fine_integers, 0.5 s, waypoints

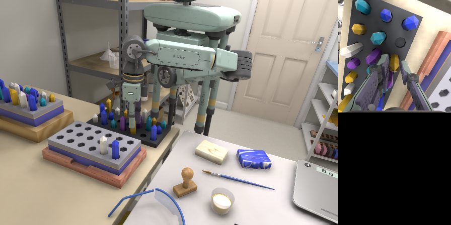R 607 29 966, -1 0 -100, 93 38 0, 22. Base. Camera 1185 398 1370, -82 -34 -47, -42 90 9
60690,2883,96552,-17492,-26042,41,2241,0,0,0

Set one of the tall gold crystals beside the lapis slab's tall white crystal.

60690,2883,96152,-17471,-26064,54,1270,-32,3,1
